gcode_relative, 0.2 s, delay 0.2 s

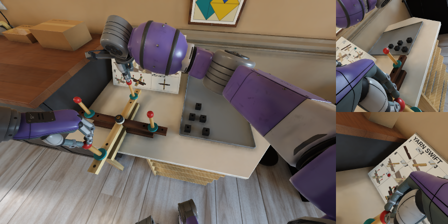R 645 7 183, 1 0 -100, 100 0 1, 2, tips 15 37 124, 23 55 124, 6 55 122, -10 40 63. L 391 161 181, 2 0 -100, -34 94 -1, 5, tips 15 -36 124, 23 -57 126, 6 -56 124, -10 -40 66. Base. Head -18 53. Camera 182 -24 500, 58 -19 -79, -32 -95 0

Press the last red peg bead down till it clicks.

T1 G91 G1 X0.0 Y0.0 Z0.0 A0.0 B0.0 C0.0 S0.2
T1 M100 (thumb) 0.0 -0.6 0.0
T1 M100 (ring) 0.0 -0.2 -2.7
T2 G91 G1 X-0.4 Y0.0 Z-0.5 A0.0 B0.0 C0.0 S8.1
